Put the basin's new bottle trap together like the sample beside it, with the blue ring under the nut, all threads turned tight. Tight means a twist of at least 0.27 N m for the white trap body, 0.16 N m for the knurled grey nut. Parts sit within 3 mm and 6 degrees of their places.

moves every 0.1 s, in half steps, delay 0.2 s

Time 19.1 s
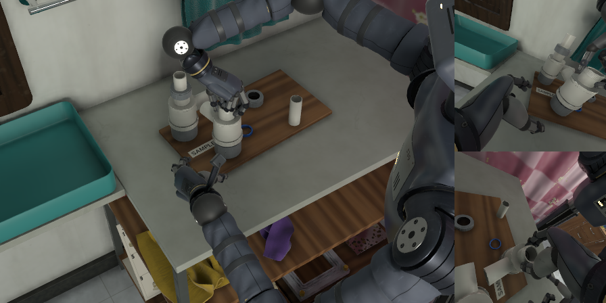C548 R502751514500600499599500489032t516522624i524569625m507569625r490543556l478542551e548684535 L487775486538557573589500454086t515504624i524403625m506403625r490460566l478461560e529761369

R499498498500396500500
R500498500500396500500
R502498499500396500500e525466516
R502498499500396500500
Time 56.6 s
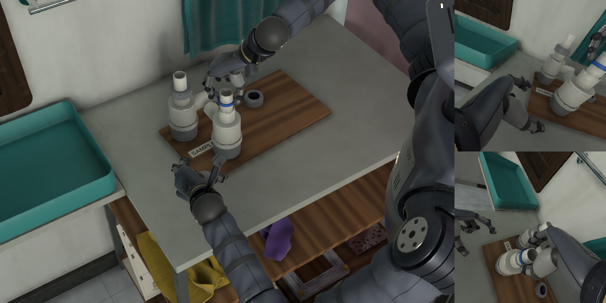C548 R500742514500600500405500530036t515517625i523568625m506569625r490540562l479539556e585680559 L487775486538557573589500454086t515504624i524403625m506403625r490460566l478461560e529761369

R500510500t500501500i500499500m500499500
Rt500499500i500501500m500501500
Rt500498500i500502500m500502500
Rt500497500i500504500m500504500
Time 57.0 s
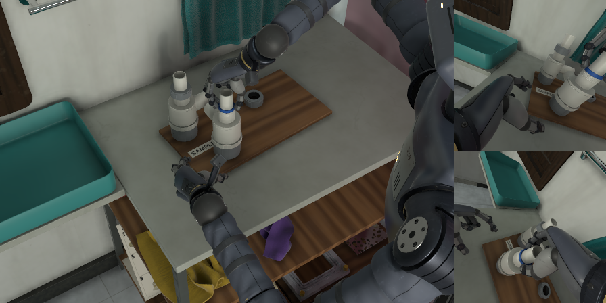C548 R501747514500600500405500530037t515517625i523568625m506569625r490540562l479539556e584682559 L487775486538557573589500454086t515504624i524403625m506403625r490460566l478461560e529760369

Rt500495500i500505500m500505500
Rt500497500i500508500m500508500r500500502l500500502
Rt500499500
Rt501501499i500505500r500500502
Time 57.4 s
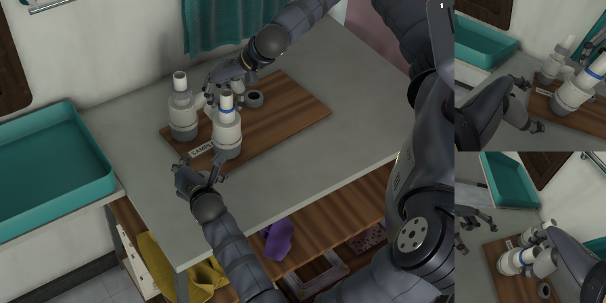C548 R501747514500600500405500530046t514513625i523573625m506574625r490540562l479539556e584682559 L487775486538557573589500454086t515504624i524403625m506403625r490460566l478461560e529760369

Rr500500502l500500502
Rt500501500r500500502
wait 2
R503494501
R505490507t500496500i500504500m500505500
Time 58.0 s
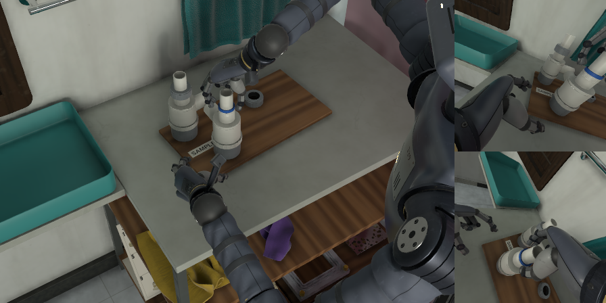C548 R501747514500600500405500530051t515514624i523579625m506579625r490540565l479539559e584682559 L487775486538557573589500454086t515504624i524403625m506403625r490460566l478461560e529760369

R510494522t500494500i500506500m500507500
R516504539
R525522557i500503500
R532538571
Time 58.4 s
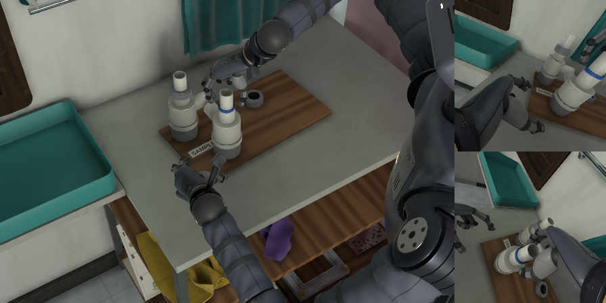C548 R502745517500600500405500530059t515510625i523584625m506584625r490540566l479539559e587682560 L487775486538557573589500454086t515504624i524403625m506403625r490460566l478461560e529760369

R536548581
R537554584
R535554585
R536554583
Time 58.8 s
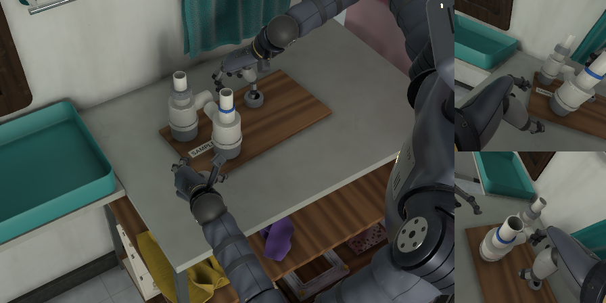C548 R509754533500600500405500530063t515508625i523585625m506586625r490540566l479539559e600688563 L487775486538557573589500454086t515504624i524403625m506403625r490460566l478461560e529760369

R536556581
R534554577
R528550564
R522546549
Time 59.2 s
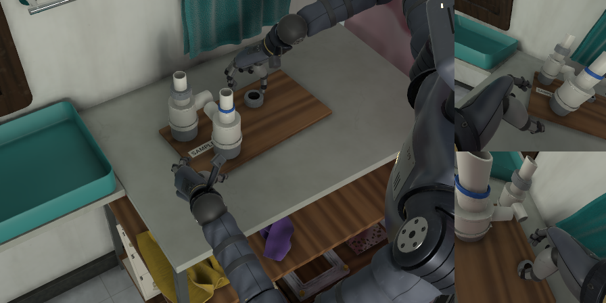C548 R517766551500600500405500530063t515508625i523585625m506586625r490540566l479539559e614694564 L487775486538557573589500454086t515504624i524403625m506403625r490460566l478461560e529760369

R513534529
R505520513
R501510504
hold
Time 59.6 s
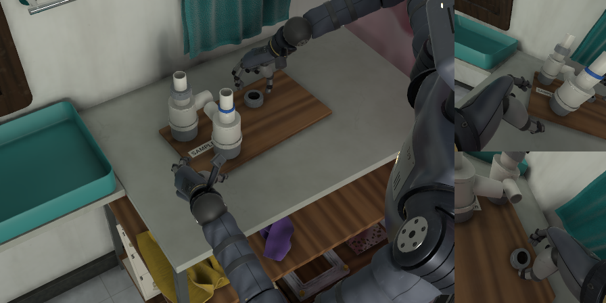C548 R521775561500600500405500530063t515508625i523585625m506586625r490540566l479539559e618696564 L487775486538557573589500454086t515504624i524403625m506403625r490460566l478461560e529760369

hold
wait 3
R500504500
R500510500
R500518500
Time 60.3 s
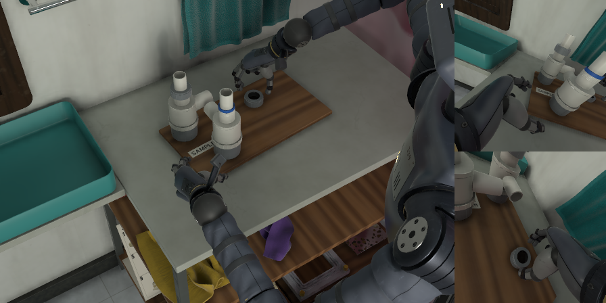C548 R521776561500600500405500530063t515508625i523585625m506586625r490540566l479539559e618696564 L487775486538557573589500454086t515504624i524403625m506403625r490460566l478461560e529760369

R500526500t500504500i500495500m500496500
R502530499i500494500m500495500
R500526500t500504500m500495500
R500520500t500504500i500495500m500495500
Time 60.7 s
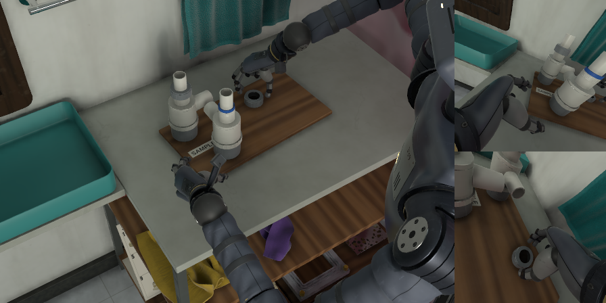C548 R521779561500600500405500530063t515508625i523585625m506586625r490540566l479539559e616697564 L487775486538557573589500454086t515504624i524403625m506403625r490460566l478461560e529760369

R500512500t500504500i500495500m500495500
R502506499i500495500m500495500
Rt500499500i500501500m500498500
Rt501515498i500494499m500494498r500500499l500500499
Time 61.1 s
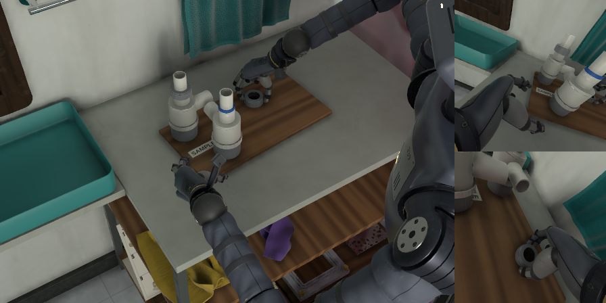C548 R521784561500600500405500530050t515513625i523578625m506579625r490540566l479539559e614697564 L487775486538557573589500454086t515504624i524403625m506403625r490460566l478461560e529760369

Rt503532493i499486498m500487496r500500497l500500497
Rt504543486i498479495m500481493l501500497
Rr500500497
Rt504542486i497477495m499478493r500500497l501501498
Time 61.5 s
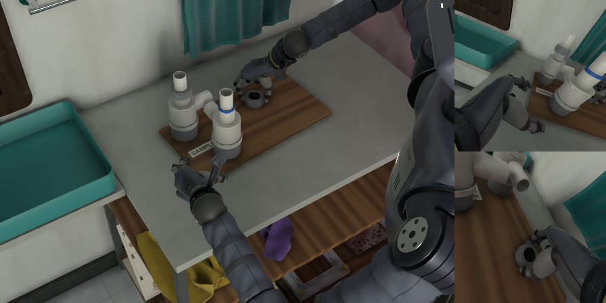C548 R521785561500600500405500530046t515515624i524576625m506577625r490540564l478539557e614698564 L487775486538557573589500454086t515504624i524403625m506403625r490460566l478461560e529760369

Rl500501498
R500498500i497477494r500500497l500500498 L501500502
R500490500l500500498 L503502509
R500478500r500501497l500501498 L509504518
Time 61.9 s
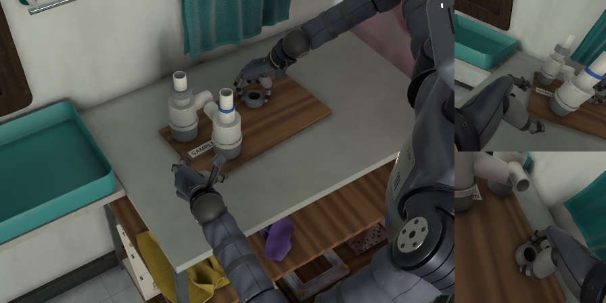C548 R521785561500600500405500530045t515516624i524576625m505576625r490540560l479540555e614698564 L487775486538557573589500454086t515504624i524403625m506403625r490460566l478461560e529760369

R500456500 L517508534
R499438496 L525512551
R495424491500496500500t504543485r499501499l500501498 L531514561
R491418482500492500500 L532516565
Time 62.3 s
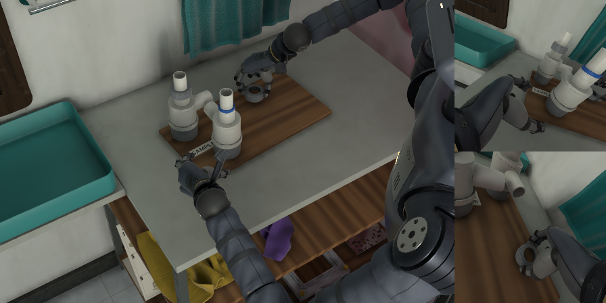C548 R521778561500600500405500530045t515516625i523576625m505576625r491541557l479541552e617697564 L490777492538557573589500454086t515504624i524403625m506403625r490460566l478461560e530761373

R485418465500488500500 L531516563
R480424450500484500500r500501499 L529514557
R475428437500482500500 L524512549
R470430430499478498500e467476502 L520510537t500495500i500504500m500504500e507498531
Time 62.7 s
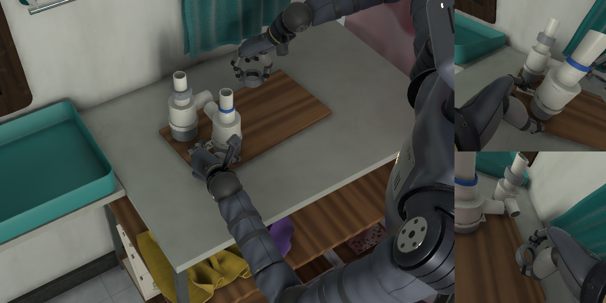C548 R519762557500600500403500525045t515516625i523576625m505576625r490542557l478542551e621695564 L496780504538557573589500454086t515504624i524403625m506403625r490460566l478461560e534763385

R470432428499476498500 L513506525t500487500i500512500m500512500e498494518
R470432428500478500500 L507502514i500512500m500512500e495494510
R472432427498478501500 L505500507t500488500i500512500m501512500e498496505
R470432428498478501500 Lt500499500i499500500m501500500
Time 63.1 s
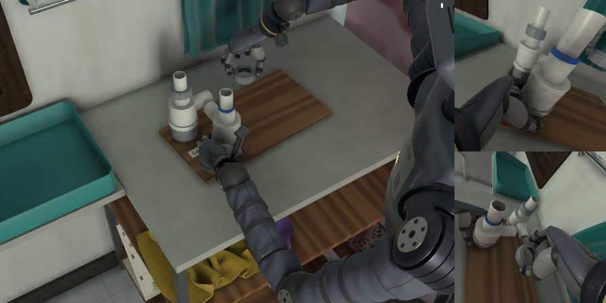C548 R512745540500600500400500507045t515516625i523576625m505576625r490543556l478542551e614691564 L501782513538557573589500454070t515496624i524411625m506410625r490460566l478461560e535763392

R470434430500478500500 Lt501483499i499507500m500506499r500500499l501499499
R471436432500478500500 Lt502467495i499515499m499514497r500500497l501500497
R476452439500480500500 Lt503455490i498522498m499521495l501500497
R479472448500484500500 Lt503457490r500500497l501500497
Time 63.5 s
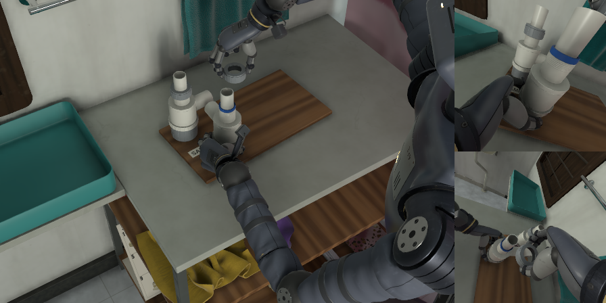C548 R507732527500600500400500492045t515516625i523576625m505576625r490543556l478542551e604684563 L501782514538557573589500454065t515493624i524413625m506413625r490460566l479461560e535762393

R485498465498488501500t503542485m501479493 Lt504455489i498524497m500523495r500500497l501500497
R491518480498492501500 Lr500500497
R497526491 Lr500500497l500500498
R499522498
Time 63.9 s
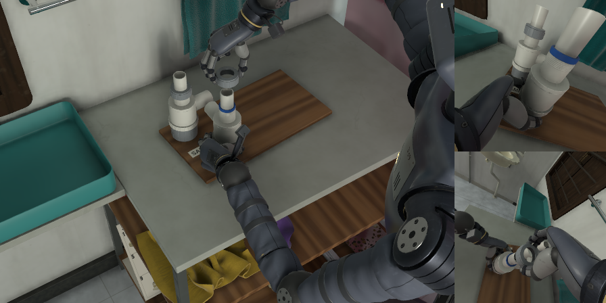C548 R502726515500600500402500479045t514516624i524576625m506576625r490543556l478542551e595680561 L501782514538557573589500454062t515491625i523414625m506414625r490460561l480461555e535762393

R500512500t504540487i498479495m500480494 Lt503455488r500499497l500499498
Rt503532492i498483497m500484496r500501499
Rt503531492i498484497m500485496
Lr499499498l500499499
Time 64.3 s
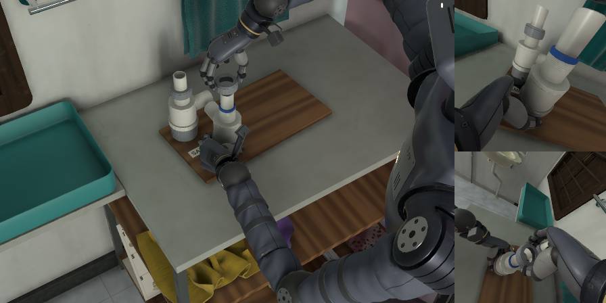C548 R501730514500600500402500478045t514516624i525576625m507577625r490543556l478542550e594682561 L501782514538557573589500454062t515492625i523415625m506414625r491459558l479460553e535762393

Rm499484495
hold
Li499523497r500498499l500499499
Rt504535490i497481495m500482494
Rt505539488i497479495m500480494
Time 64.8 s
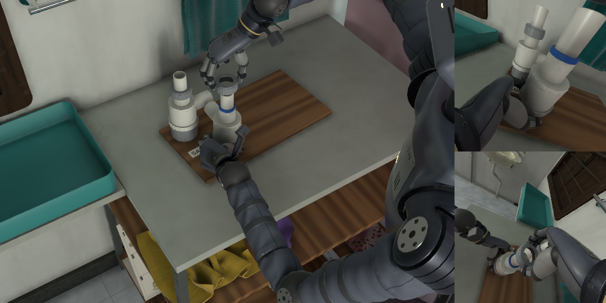C548 R501730514500600500402500478046t514516624i524576625m506577625r490543555l478542550e594682561 L501782514538557573589500454062t515492625i524414625m506414625r490457556l478459551e535762393

Rt506542486i497477494m500478493
hold
hold
R502502499
R502504499
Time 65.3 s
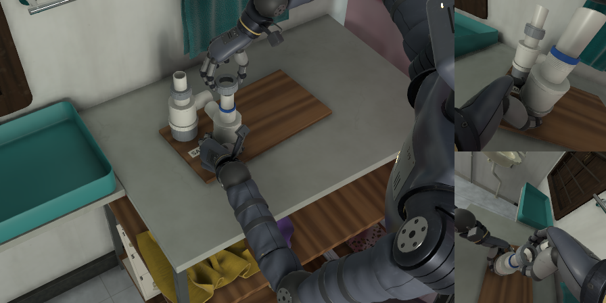C548 R501730514500600500402500478045t515516624i524576625m506576625r490543555l478542550e594682561 L501782514538557573589500454062t515492625i524414625m507414625r490457556l478458551e535762393

R501510502
R501514502
R502518499
R502520499
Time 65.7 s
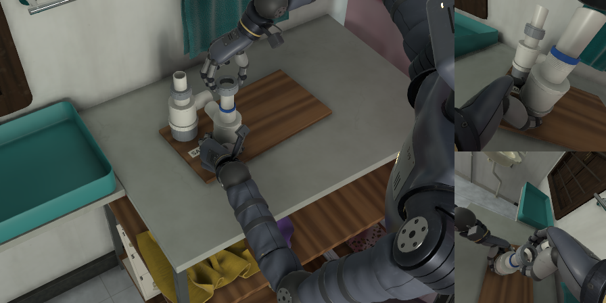C548 R502732514500600500402500478045t515515624i524576625m506576625r490543555l478542550e594682562 L501782514538557573589500454062t515492625i524414625m507414625r490457556l478458551e535762393

R500522500
R500524500e497500499
R501522497
R501518497
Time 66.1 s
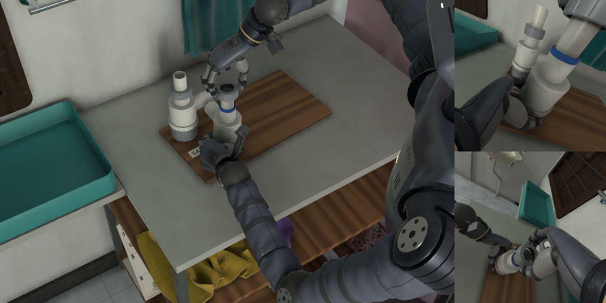C548 R502736514500600500402500478045t515515624i524576625m506576625r490543555l478542550e594684562 L501782514538557573589500454062t515492625i524414625m507414625r490457556l478458551e535762393

R500514500
R500510500
R500504500
hold
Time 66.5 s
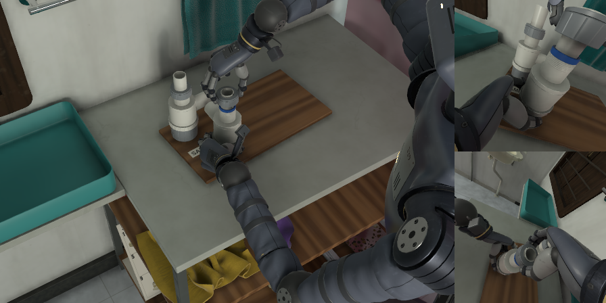C548 R502740514500600500402500478045t515515624i524576625m506576625r490543555l478542550e594684562 L501782514538557573589500454062t515492625i524414625m507414625r490457556l478458551e535762393

hold
R500504500
R500510500 Lt504455488m499522495
R500518500
R500522500
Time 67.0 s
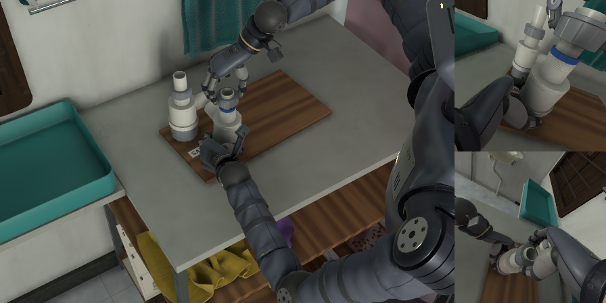C548 R502741514500600500402500478045t515515624i524576625m506576625r490543555l478542550e594684562 L501782514538557573589500454062t515492625i524414625m507414625r490457556l478458551e535762393

R502526499
R502524499
R500518500
R499512498
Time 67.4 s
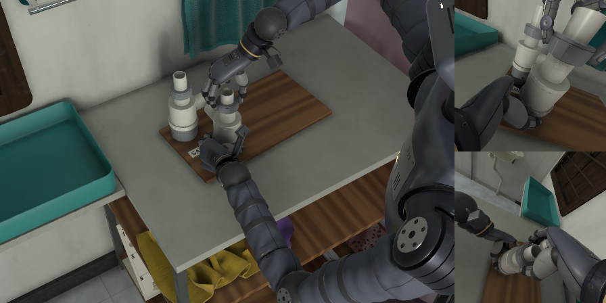C548 R502746514500600500402500478045t515515624i524576625m506576625r490543555l478542550e593686562 L501782514538557573589500454062t515492625i524414625m506414625r490457556l478458551e535762393

R502510499
hold
hold
R502510499501534497500
R502510499499568498500
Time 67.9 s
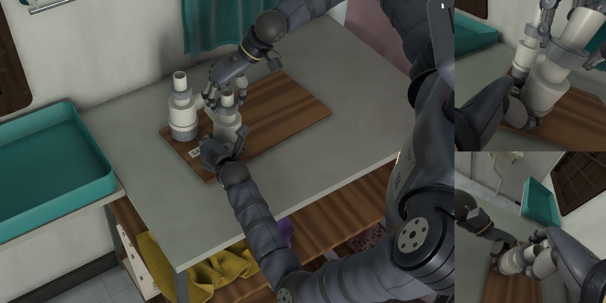C548 R502747514499600500402499478045t515515624i524576625m506576625r490543555l478542550e593687562 L501782513538557573589500454062t516491625i524414625m506414625r490457556l478458551e535762393

R500510500499586498500
R500510500499596498500 L498500501
R500510500500604500500t507543485i497477494
R500510500502606499500
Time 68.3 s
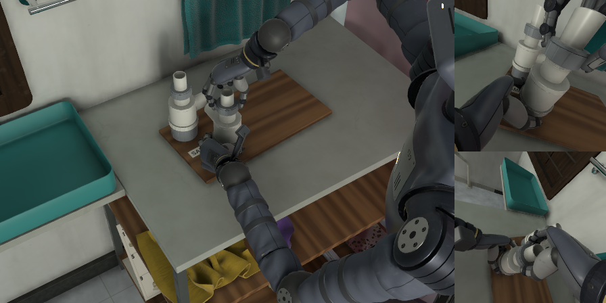C548 R502747514500600500402500519045t514516624i524576625m506576625r490543555l478542550e588686561 L501782513538557573589500454062t515491625i524414625m506414625r490457556l478458551e535762393

R500510500501606497500
R500510500499608498500e411498447
R502510499499608498500e415476437
R501510497501606497500e426448431
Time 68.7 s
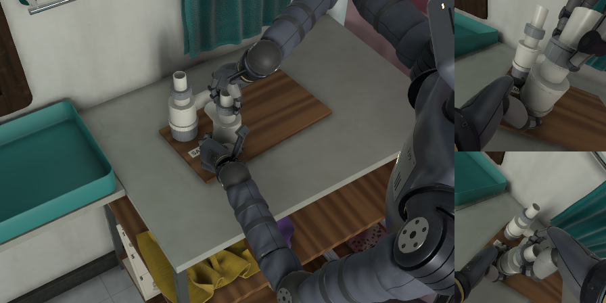C548 R502747515499600500444500583045t515516624i524576625m506576625r490543555l478542550e570685553 L501782513538557573589500454062t516491625i524414625m506414625r490457556l478458551e535762393

R500510500501606497500e438440429
R500510500499606498500e450464439
R500510500499606498500e458486449
R499510503499606498500e468506465
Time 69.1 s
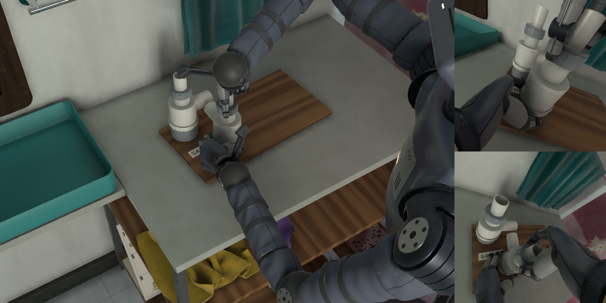C548 R502747514499600500520500598045t515516624i524576625m506576625r490543555l478542550e554676539 L501782513538557573589500454062t516491625i524414625m506414625r490457556l478458551e535762393

R499510503497608499500e479522482
R500510500498608501500
R501508502500606500500
R499508503498606501500
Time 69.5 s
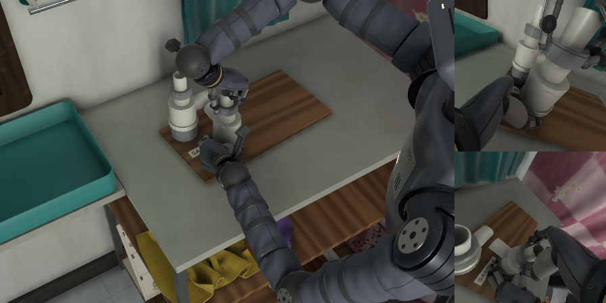C548 R502747514500600500584500554045t515516624i524576625m506576625r490543555l478542550e548675532 L501782513538557573589500454062t516491625i524414625m506414625r490457556l478458551e535762393

R499508503498606501500
R501506502498606501500
R501506502500606500500
R501504502500608500500
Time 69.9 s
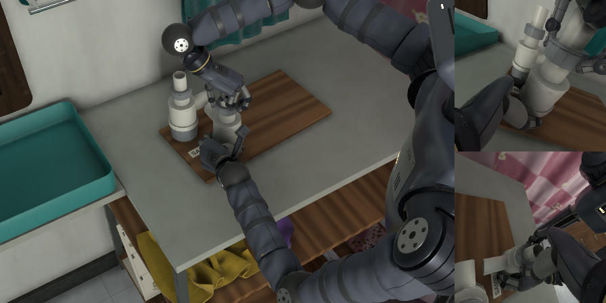C548 R502747514499600500597501478045t516516624i524576625m506576625r490543555l478542550e549681535 L501782513538557573589500454062t516491625i524414625m506414625r490457556l478458551e535762393

R501504502498608501500
R501502502498606501500
R501502502498606501500t502525495i498487498m500488497
R501502502500608500500t500502500i500499500m500499500e588486549
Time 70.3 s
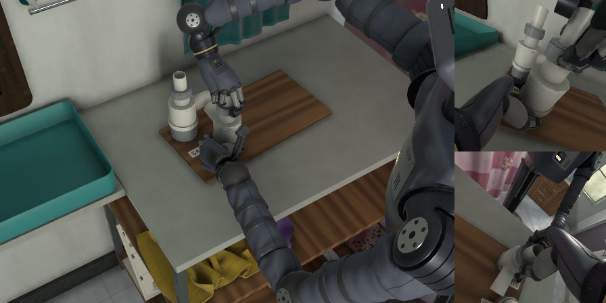C548 R502747514500600501552501414045t516516624i524576625m506576625r490543555l478542550e560682546 L501782514538557573589500454062t515492625i524414625m506414625r490457556l478458551e535762393

R503500501498586501500t500499500i500501500m500501500
R502500499498544501500t501498500i500503500m500502500
Rt501497500i500504500m500503500
Rt501493499i500507500m500507500r500499502l500499501
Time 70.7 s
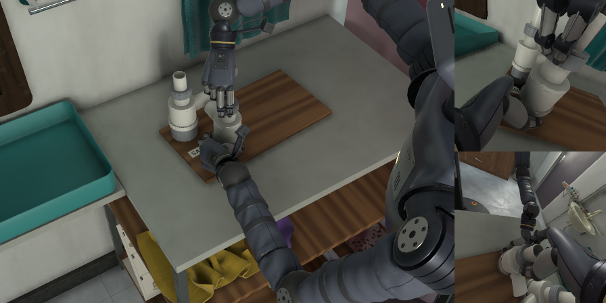C548 R502747514500600500481500402049t515513625i524577625m506577625r490543555l478542550e577680556 L501782514538557573589500454062t515491625i524414625m506414625r490457556l478458551e535762393

R500500500501480502500i500507500m500509500r500499504l500499503
R501500502501440502500t500497500i499504500m500505500r500498507l501498506
R500500500500408500500t499500501m500501500r500499504l500499504
R497500497499396498500t499502501e415506448
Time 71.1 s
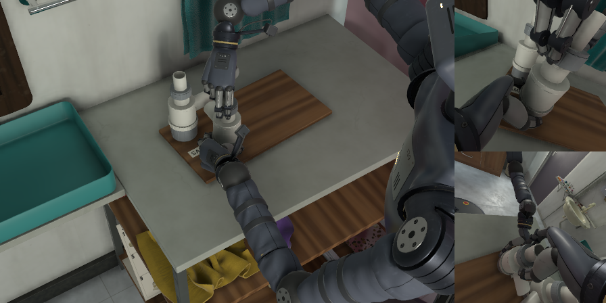C548 R502748514500600500481500402062t516507624i524584625m506584625r490542557l478541552e577680556 L501782514538557573589500454062t516491625i524414625m506414625r490457556l478458551e535762393

R497500497502394499500m500499500r500500502l500500502
R499498498502394499500
R502498499500394500500
R502500499500396500500r500500502l500500502
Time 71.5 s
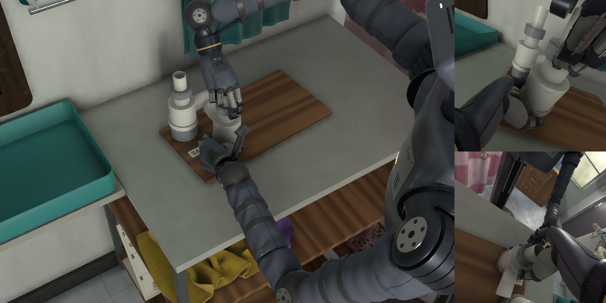C548 R502748514500600500552500415062t515508625i524585625m506586625r490541562l478540556e560682546 L501782514538557573589500454062t516491625i524414625m506414625r490457556l478458551e535762393

R500500500502396499500e460488455
R500498500502394499500
R499498498502394499500r500499501l501500501e483474472
R502498499502396499500e494456477
